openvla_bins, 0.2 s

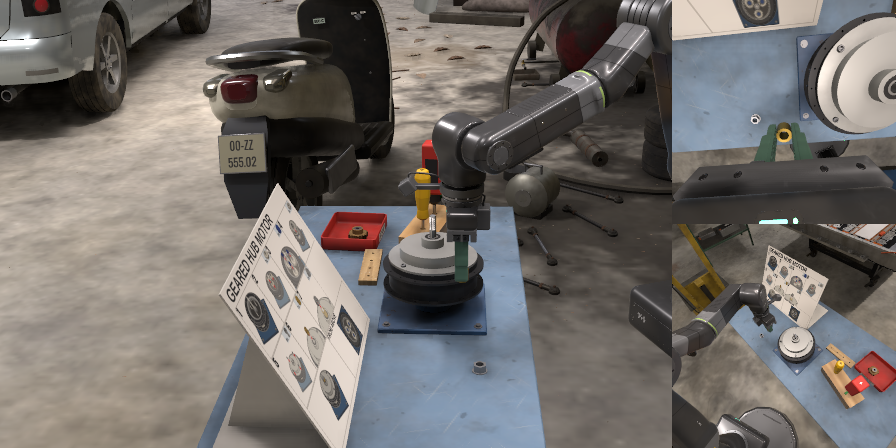R 206 76 1537, 4 93 38, 12 -38 92, 20. Base. Camera 806, -4 -92 -38

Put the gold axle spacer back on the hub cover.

121 97 144 128 128 128 0 128 128 128
